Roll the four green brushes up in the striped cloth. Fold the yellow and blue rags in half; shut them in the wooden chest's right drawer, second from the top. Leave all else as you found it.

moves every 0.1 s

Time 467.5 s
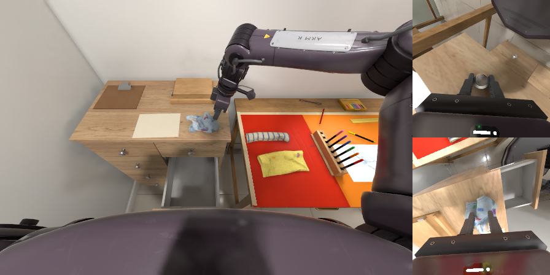C556 R506614356480598504480500402030e577530306 L479711265548556567425566500033e400616231 E500556

L502499487
L502499487
L502499487
L502499487
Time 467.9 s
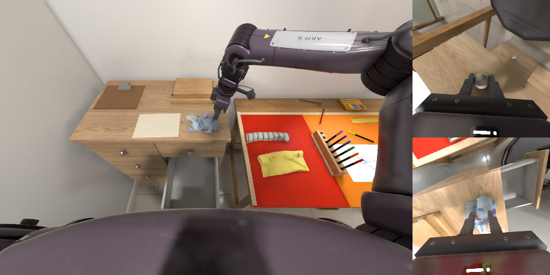C556 R506614356480598504480500402030e577530306 L479711263548556567425566500033e400616230 E500556

L502499487
L502499486
L502499486
L502499486
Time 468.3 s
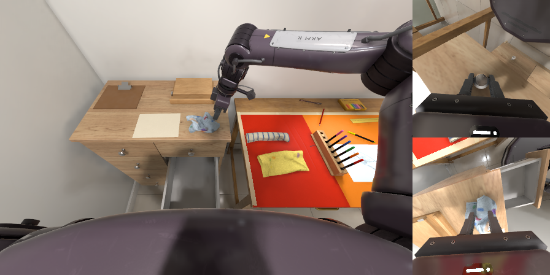C556 R506614356480598504480500402030e577530306 L479711260548556567425566500034e401616229 E500556

L502499487
L502499488
hold
hold
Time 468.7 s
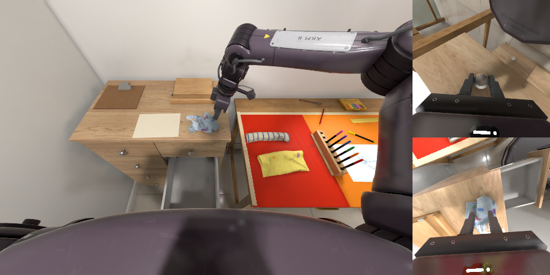C556 R506614356480598504480500402030e577530306 L479711258548556567425566500033e401616228 E500556

hold
L500500499500500500500
hold
hold
hold
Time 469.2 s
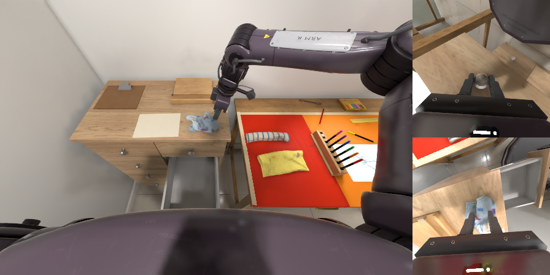C556 R506614356480598504480500402030e577530307 L479711259548556567425566500033e401616229 E500556

L500500500
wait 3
L500500500500500500522
hold
hold
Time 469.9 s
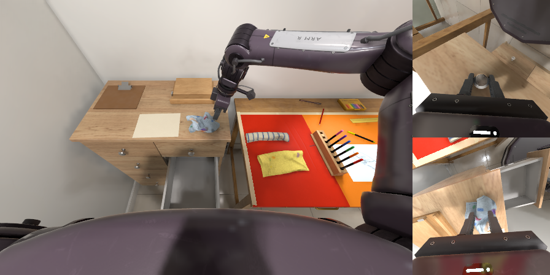C556 R506614356480598504480500402030e577530307 L479711259548556567425566500035e401616229 E500556

hold
hold
L501499499
hold
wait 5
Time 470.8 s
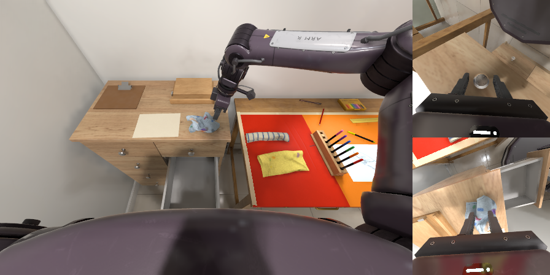C556 R506614356480598504480500402030e577530307 L479711259548556567425566499055e401616229 E500556

L499497493
L497494486499501500500
L494491484
L492489486
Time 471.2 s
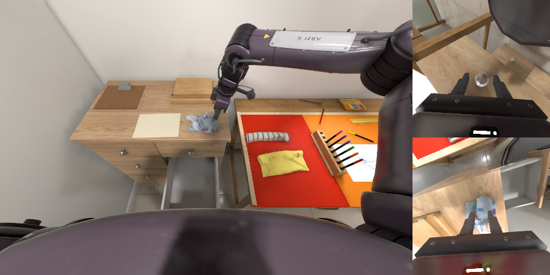C556 R506614356480598504480500402030e577530307 L477709254549557566425566499055e398614227 E500556

L490488486
L490489486
L493491488
L495493492
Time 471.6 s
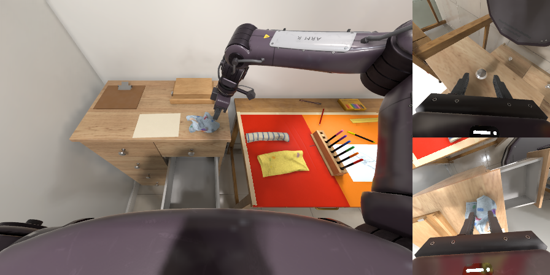C556 R506614356480598504480500402030e577530307 L473704249549557566425566499055e395611225 E500556

hold
L500499498
hold
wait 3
L500499500
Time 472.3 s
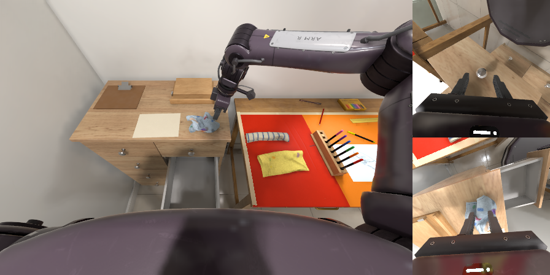C556 R506614356480598504480500402030e577530307 L473703248549556566425566500055e394610225 E500556

R501500499e499499501 L500496500e500497503
Re499497502 L500492499e500493503
Re499495502 L501489499e501489501
Re499493503 L501486500e500486500
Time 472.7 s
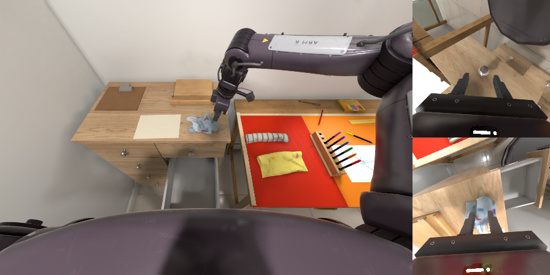C556 R507617356480598504480500402030e577532307 L473703248549557566425566500055e394611226 E500556

R500500499501501500500e498492503 L500484500e500483500
Re498492503 L500482499e500482501
R501500499500500500500e498491503 L500481499e500481501
Re498491503 L501481499e500481500
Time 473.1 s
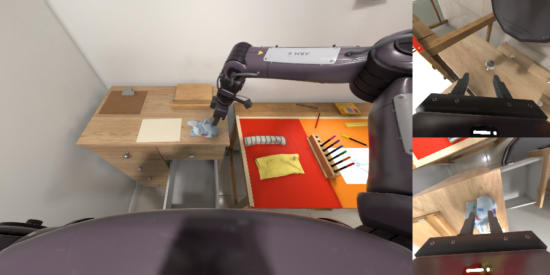C556 R507625356480598504479500402030e577536309 L473703248549557566425566500055e394610226 E500556

Re498491503 L501482499e500481500
Re498492503 L501483499e500482501
Re498493502 L500485500e500485501
R500499499e498494502 L500488500e500488501
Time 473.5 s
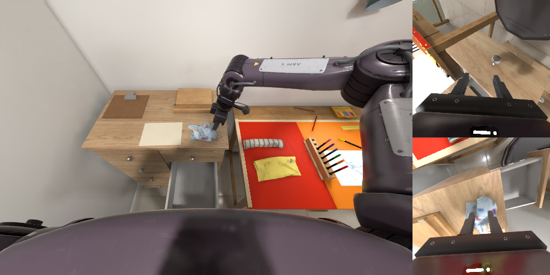C556 R507633356480598504479500402030e576540310 L473703248549557566425566499055e394611225 E500556

R500498499e498496501 L500491500e500491501
L501494499
hold
hold
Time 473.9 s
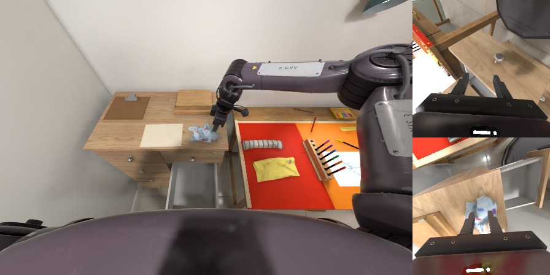C556 R506635356480598504479500402030e576541310 L473703248549556566425566500055e394611226 E500556

hold
L500500499
hold
L498498501500500500474
L493494504
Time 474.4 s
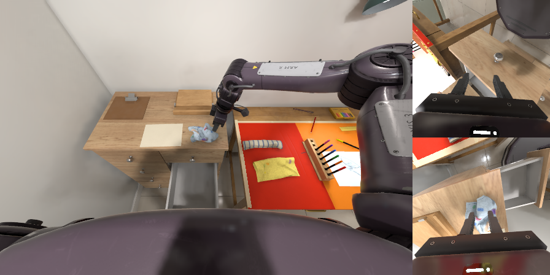C556 R506635356480598504479500402030e576541310 L472702248549557566425566499055e394610226 E500556

L487490507501500500500
L482486510
L477482514
L474478518501501501500
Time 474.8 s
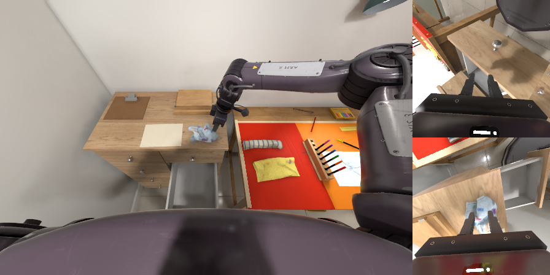C556 R506635356480598504479500402030e576541310 L463696254549556567425566500029e386604229 E500556

L475477519502503503500
L480478519502505505500
L485480520502507506500
L491482520503509508500
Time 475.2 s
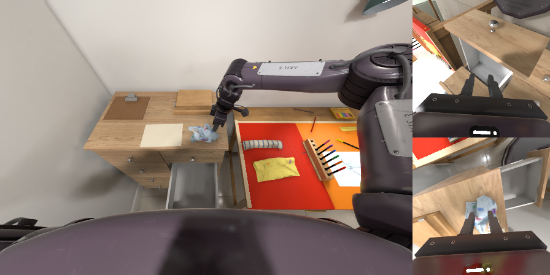C556 R507635356480598504479500402030e576541310 L454686263550558564420559509029e376591235 E500556

L495484519503510509500
L497485519503511510500
L498485519504512511500
L498485519504512511500
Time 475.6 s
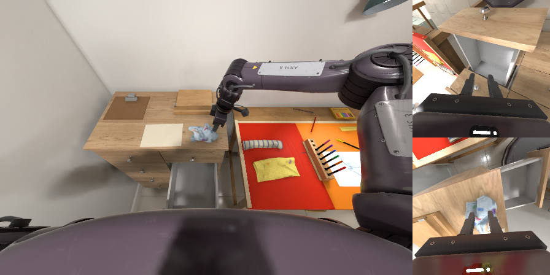C556 R507635356480598504479500402030e576541310 L453680272551563558414545526029e371580239 E500556

L498484519503511510500
L498484519503512510500
L498485519503512511500
L498485519503511511500
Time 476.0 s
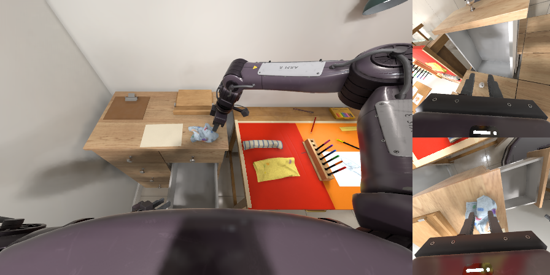C556 R507635356480598504479500402030e576541310 L451673281550569552415529543029e367570241 E500556

L498485519503512510500
L497485519504512510500
L497484519504511511500
L498484519503511511500
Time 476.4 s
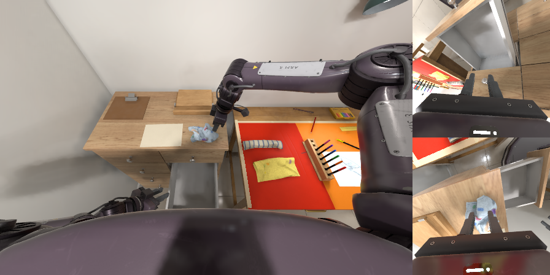C556 R507635356480598504479500402030e576541310 L450666289547575547421512559029e366562241 E500556

L499483521502511510500
L501482523501510509500
L503480525499509509500
L504477528497509508500
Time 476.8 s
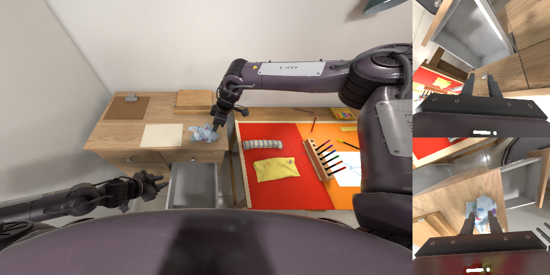C556 R507635356480598504479500402030e576541310 L450658301543581541430502571029e366558241 E500556

L505475531496508508500
L507474533495506508500
L508474534494506507500e507520535
L508473534494506507500e512518544
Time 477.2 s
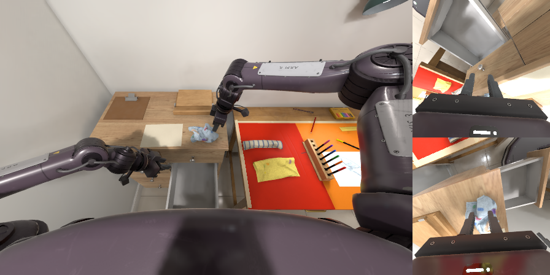C556 R507635356480598505479500402030e576541310 L453646316537588530437500578029e367564251 E500556

L509475534494506508500e516519549
L511479535494506508500e522519553
L513483536495506507500e528514554
L515487537496507506500e531506552
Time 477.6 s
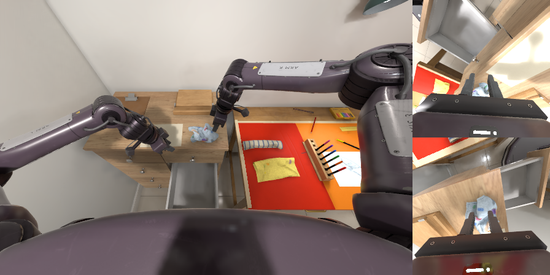C556 R507635356480598504479500402030e576541309 L458637333530593520445500583029e376571272 E500556

L517491538496507506500e534497551
L519496539496507506500e536483550
L519498538497506506500e536476544
L516497533498505505500e534477535
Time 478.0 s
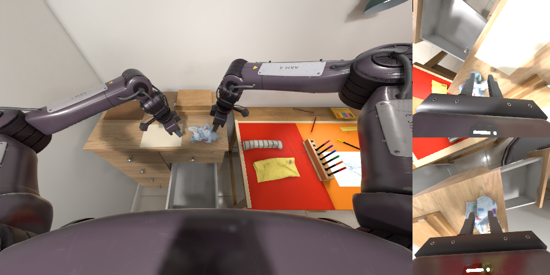C556 R506635356480598504479500402030e576540309 L465636350524596512453501588029e391564293 E500556

L512497525499504504500e530483526
L508498518499503503500e523488517
L505499510500502502500e517491513
L502499504e508494506
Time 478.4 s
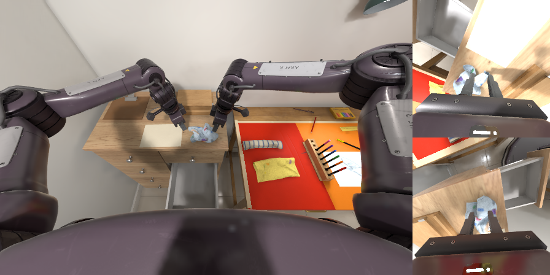C556 R506635355480598504479500402030e576540309 L469635358520598509457500590029e400557302 E500556

Le504499503
L500499499500500499500
hold
hold
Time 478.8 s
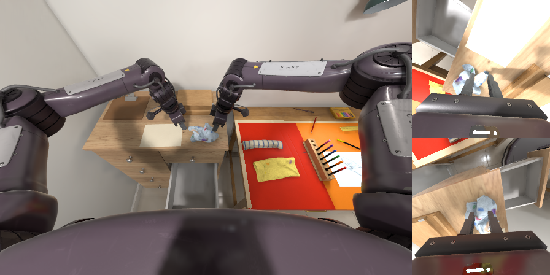C556 R506635356480598504479500402030e576540309 L469635358521597509457501590029e401557302 E500556

R500503502500501500492 L503502501500503500516
R499506507500502500500 L505505504501506499500
R497509512500503500500 L507509507501509498500
R496511514500504499500 L509511509501512497500
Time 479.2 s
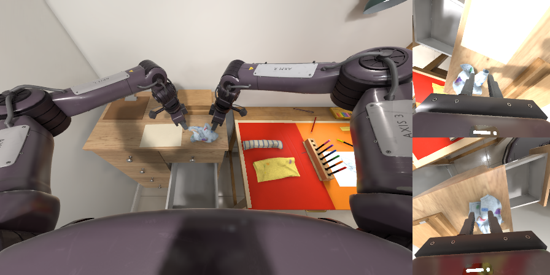C556 R505638360480598505476500403025e573542310 L471638361524597507468501595030e403558303 E500556

R495512516500504499500 L511512510501513497500
R496512515500504500500 L510512509502512498500
R497512512500503500500 L509511507502509498500
R498511508500503500500 L507510505501507498500
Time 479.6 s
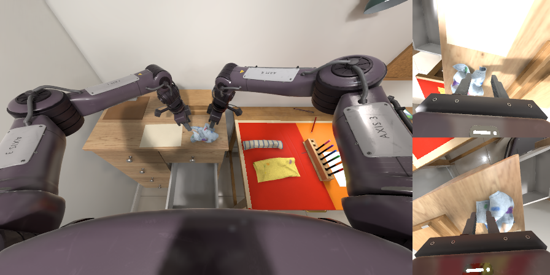C556 R503644366481598505471499404022e566547312 L475644365528596505484500599045e408560305 E500556

R498510503 L505510502
R499510499 L503510499
R499510498 L502510498
R499510498 L502510498
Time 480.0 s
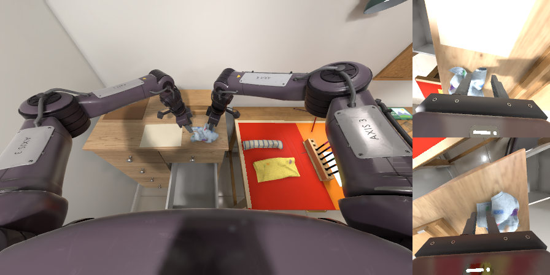C556 R503649367481598505470499405022e564550313 L476649365529596504485500599045e410563306 E500556

R499510498 L502510499
R499509499 L502510499
R500507499 L502508499
R500506498 L501505499
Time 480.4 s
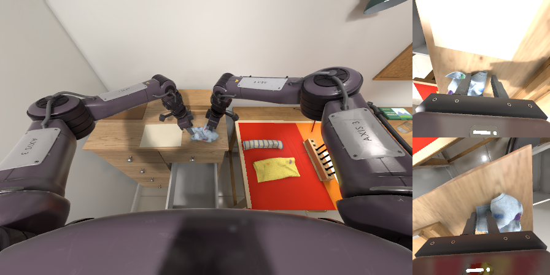C556 R502653367481598505470499405022e563553313 L477653365529596504485500599046e412565306 E500556

hold
hold
L501499498
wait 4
L501499498
hold
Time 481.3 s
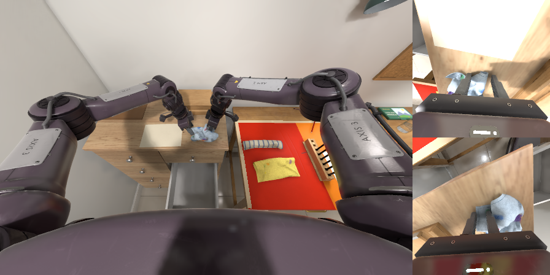C556 R502653367481598505470500405022e562553313 L477653365529596505485500599045e412565306 E500556

hold
L500499498
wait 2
R501500499 L500500499
R501502499 L500501499
L501502498
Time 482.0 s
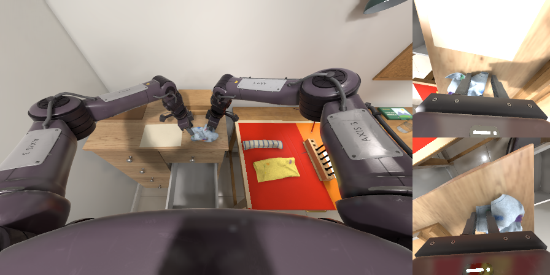C556 R502654367481598505470499405022e562554313 L477654365529596505485500599045e412566306 E500556

R500502498 L501502498500500500492
hold
hold
hold
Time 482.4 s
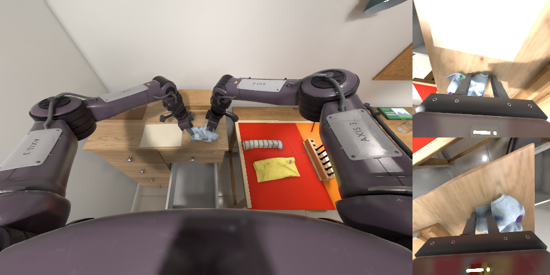C556 R502654367481598506470500405022e562554313 L477654366529596505485500599045e412566307 E500556

hold
hold
L500502499500500500497
hold
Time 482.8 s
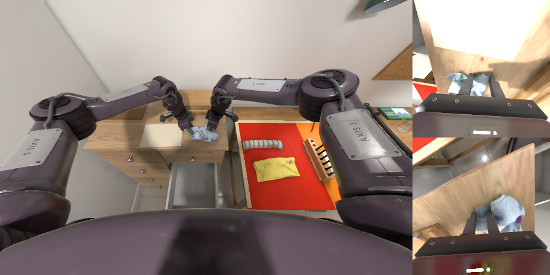C556 R502654367481598506470500405022e562554313 L477654366529596504485500599035e412566307 E500556

L500501499500500500492
L500502499
L501502499500500500497
hold
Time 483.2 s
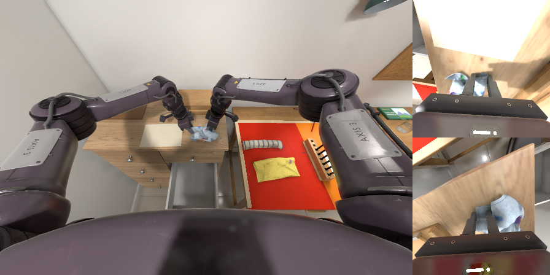C556 R502654367481598506470500405022e562554313 L477654366529596505485500599025e412566307 E500556

R500502498500500500493 L501502498500500500492
hold
R500502496500500500492 L500501499500500500492
R499502495 L500502499
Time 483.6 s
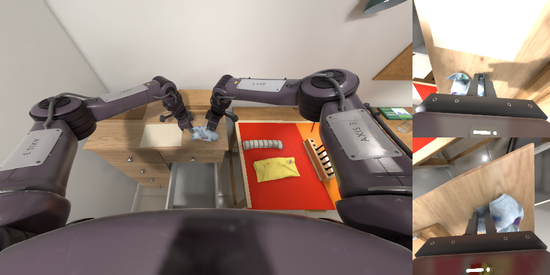C556 R502654367482598506470500405014e562554313 L477654366529596505485500599010e412566307 E500556

R499502496500500500494 L500502499500500500496
R500502496
R500502496500500500497 L501501499500500500497
R500502496
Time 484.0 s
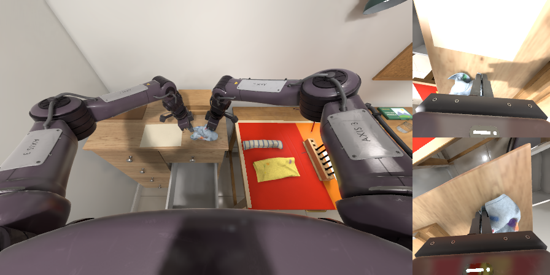C556 R501654366482598506470500405002e563554313 L477654366529595505485500599003e412566307 E500556

R500502496
L500502498
R500502497499500500497 L500502498500500501497
hold
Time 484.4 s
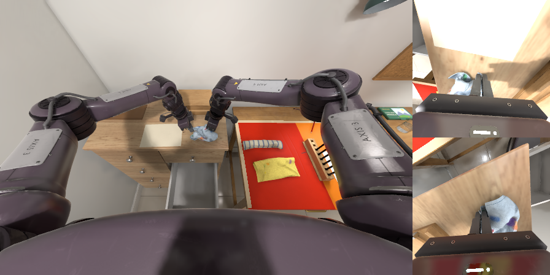C556 R501654365482598506470500405002e563554313 L477654366529596504485500599003e412566307 E500556

hold
hold
R501500498e497500500 L500500499e504499501
R501494498e497495500 L500495499e504494501
R501486499e497488500 L501487499e504488500
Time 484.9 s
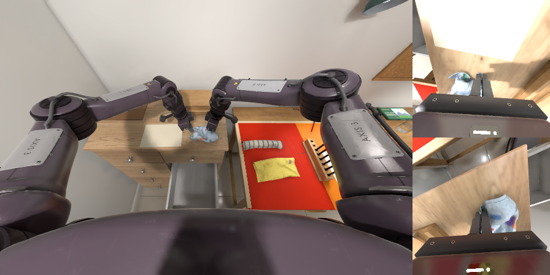C556 R501654365482598505470500405002e563554313 L477654365528596504485500599003e413566306 E500556

R500479498e497481500 L501478498e503480501
R501475498e498480500 L500474497e502478501
R501477498e497482500 L500477498e503481501
R500481499e496484501 L500481499e504483501
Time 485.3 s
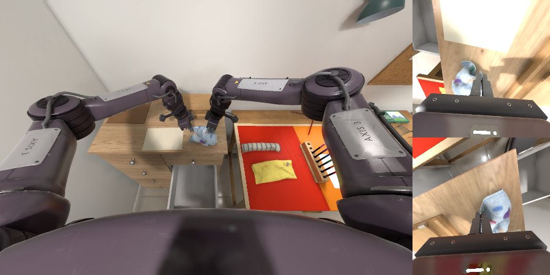C556 R501653365482598506470500405002e563553313 L477653365529596504485500599003e412565307 E500556

R500484499e496487501 L501484499e504485501
R501486499e497488500 L501486499e505487501
R501483498e497485500 L500483499e504484501
R501483498e496485500 L500482498e504484501
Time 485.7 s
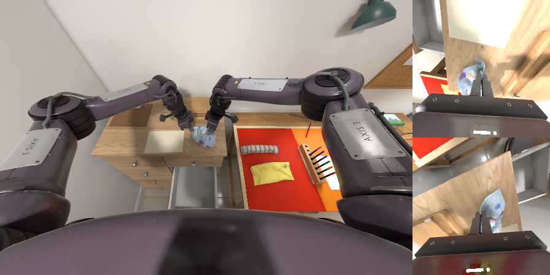C556 R501653364482598505470499405002e563553312 L477653365529596504485500599003e412565306 E500556

R501480498e496483501 L500480498e504482501
R500480498e496483501 L500480498e505481502
R500483499e495484501 L500483499e505482501
R501489499e494488501 L501489499e506486501
